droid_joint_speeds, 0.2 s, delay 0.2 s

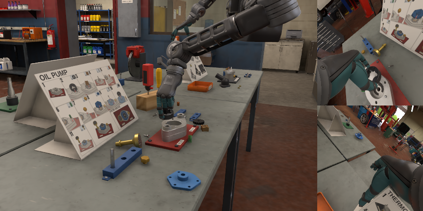R joints 14 146 -41 142 84 -8 46, 355 -418 309, 0 0 -100, 100 0 0, 96, tips 15 -12 123, 21 106 124, 4 106 125, -13 107 122. L joints 39 88 -67 114 47 -71 108, 407 502 106, -6 -15 -99, -38 -91 16, 33, tips 15 -14 124, 15 -79 125, 6 -45 62, -10 -43 56. Torso joints 441. Base. Camera 363 1449 417, 7 -95 -29, -100 -8 1

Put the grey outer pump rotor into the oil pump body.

[0.01, -0.01, 0.00, 0.01, -0.02, -0.01, 0.01, 0.00, 0.000, 0.000, 0.000, 0.000, 0.000, 0.000, 0.000, 0.000, 0.000, 0.000, 0.000, 0.000, -0.08, -0.08, -0.06, 0.01, -0.17, -0.05, 0.13, 0.81, 0.000, 0.000, 0.000, 0.000, 0.000, 0.000, 0.000, 0.000, 0.000, 0.000, 0.000, 0.000, 0.000, 0.000, 0.000, 0.00]
